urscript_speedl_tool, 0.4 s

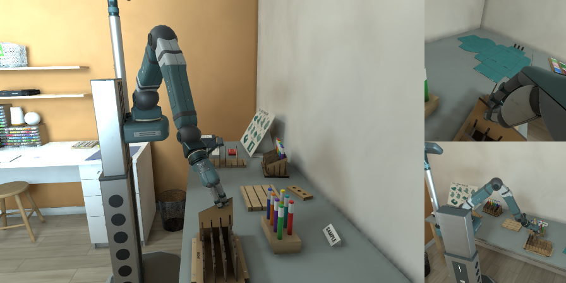R 25 373 707, 40 91 -1, 7 -4 -100, 0, tips 15 41 124, 21 55 125, 4 55 125. Base. Camera 534, -1 26 97, 100 2 0

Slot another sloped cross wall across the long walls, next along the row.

speedl(in_tool([-0.040, -0.004, 0.091, 0.01, -0.01, 0.00]), a=5)
rq_move(255)
set_thumb([0.000, 0.000, 0.000])
set_index([0.000, 0.000, 0.000])
set_middle([0.000, 0.000, 0.000])
set_base([0.000, 0.000, 0.000])
